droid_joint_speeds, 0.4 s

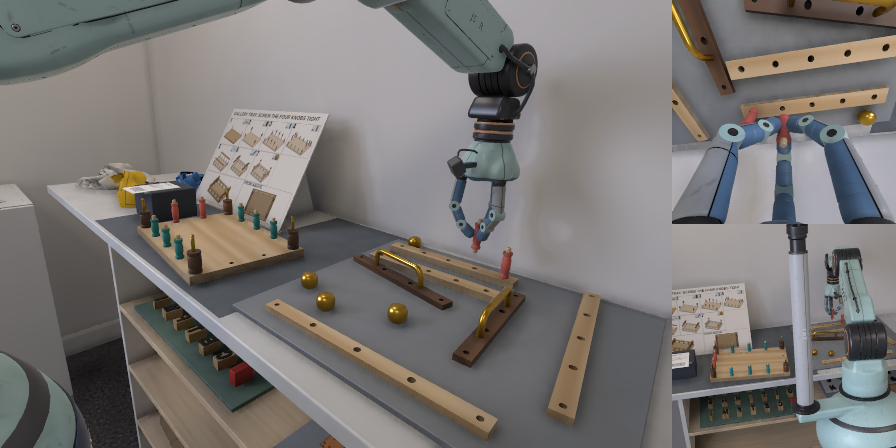R joints 9 53 52 1 68 -63, 646 -105 90, 0 0 -100, 59 81 0, 9, tips 0 -13 146, 11 6 146, -11 7 146. Torso joints 280. Base. Camera 33 -362 284, 69 66 -30, 70 -71 3

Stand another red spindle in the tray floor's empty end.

[-0.21, -0.49, 0.87, -0.03, -0.39, 0.33, 1.00, 0.000, 0.000, 0.000, 0.000, 0.000, 0.000, 0.000, 0.000, 0.000, 0.000, 0.000, 0.000, 0.000]
